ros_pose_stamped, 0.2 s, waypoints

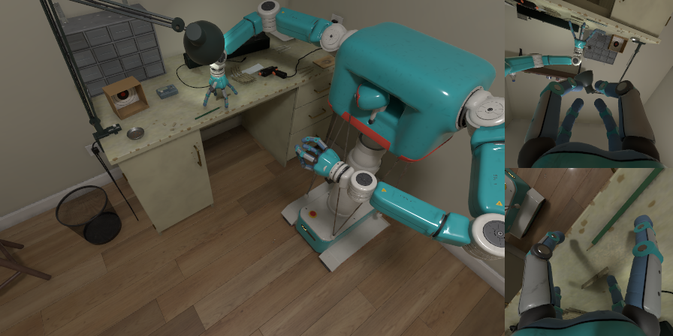R 411 -560 794, -1 0 -100, -4 -100 0, 93, tips 0 -53 126, 81 0 120, 0 53 127, -81 0 120. L 416 -21 936, 12 -99 -5, 49 10 -87, 28, tips 0 21 123, 20 0 123, 0 -21 123, -21 0 123. Camera 881 372 1540, -37 -52 -77, -82 57 1
right_pose: {position: {x: 0.4111, y: -0.5605, z: 0.7944}, orientation: {x: -1.000, y: 0.019, z: 0.004, w: 0.001}}
right_gripper: {position: 0.0928}
right_thumb: {thumb_x: 0.0000, thumb_y: -0.0531, thumb_z: 0.1265}
right_index: {index_x: 0.0805, index_y: 0.0000, index_z: 0.1197}
right_middle: {middle_x: 0.0000, middle_y: 0.0532, middle_z: 0.1271}
right_ring: {ring_x: -0.0810, ring_y: 0.0000, ring_z: 0.1195}
left_pose: {position: {x: 0.4157, y: -0.0209, z: 0.9356}, orientation: {x: 0.144, y: 0.711, z: -0.654, w: 0.216}}
left_gripper: {position: 0.0281}
left_thumb: {thumb_x: 0.0000, thumb_y: 0.0207, thumb_z: 0.1231}
left_index: {index_x: 0.0205, index_y: 0.0000, index_z: 0.1233}
left_middle: {middle_x: 0.0000, middle_y: -0.0207, middle_z: 0.1232}
left_ring: {ring_x: -0.0213, ring_y: 0.0000, ring_z: 0.1230}

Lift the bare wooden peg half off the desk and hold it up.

right_pose: {position: {x: 0.4112, y: -0.5608, z: 0.7940}, orientation: {x: -1.000, y: 0.019, z: 0.004, w: -0.005}}
right_gripper: {position: 0.1261}
right_thumb: {thumb_x: 0.0000, thumb_y: -0.0726, thumb_z: 0.1234}
right_index: {index_x: 0.0723, index_y: 0.0000, index_z: 0.1234}
right_middle: {middle_x: 0.0000, middle_y: 0.0725, middle_z: 0.1235}
right_ring: {ring_x: -0.0725, ring_y: 0.0000, ring_z: 0.1236}
left_pose: {position: {x: 0.4157, y: -0.0203, z: 0.9360}, orientation: {x: 0.144, y: 0.711, z: -0.654, w: 0.216}}
left_gripper: {position: 0.0283}
left_thumb: {thumb_x: 0.0000, thumb_y: 0.0208, thumb_z: 0.1231}
left_index: {index_x: 0.0206, index_y: 0.0000, index_z: 0.1233}
left_middle: {middle_x: 0.0000, middle_y: -0.0206, middle_z: 0.1233}
left_ring: {ring_x: -0.0221, ring_y: 0.0000, ring_z: 0.1231}
